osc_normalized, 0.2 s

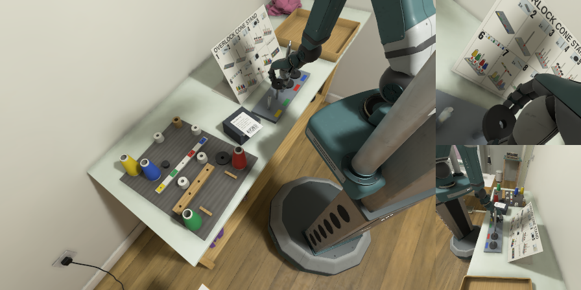R 462 104 916, 0 -2 -100, 97 24 -1, 54, tips 15 10 124, 21 79 125, 4 79 125. Base. Camera -209 528 1636, 54 -9 -83, -33 -94 -11

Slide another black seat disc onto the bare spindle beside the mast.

[0.001, 0.000, -0.065, 0.000, 0.000, 0.000, 0.19, 0.000, 0.000, 0.000, 0.000, 0.000, 0.000, 0.000, 0.000, 0.000, 0.000, 0.000, 0.000]
